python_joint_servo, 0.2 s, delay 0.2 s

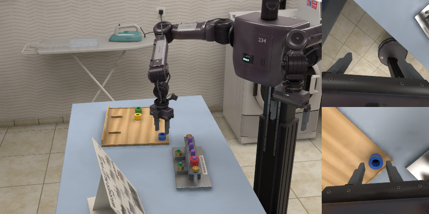R joints 83 64 -111 106 -64 -10 123, 407 -307 919, 0 0 -100, -13 99 0, 50. L joints -11 129 16 119 -70 34 135, 401 345 1197, 0 0 -100, 0 -100 0, 110. Torso joints 853. Base. Camera 1603 1032 1861, -60 -68 -42, -74 67 -2
right.servo_j([1.445, 1.115, -1.935, 1.850, -1.117, -0.182, 2.144])
right.gripper.move(0.050)
left.servo_j([-0.197, 2.260, 0.273, 2.077, -1.215, 0.585, 2.352])
left.gripper.move(0.110)
torso.move(0.853)
base.move(0.000, 0.000, 0.000)

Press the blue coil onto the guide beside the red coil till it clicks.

right.servo_j([1.425, 1.102, -1.939, 1.833, -1.097, -0.190, 2.138])
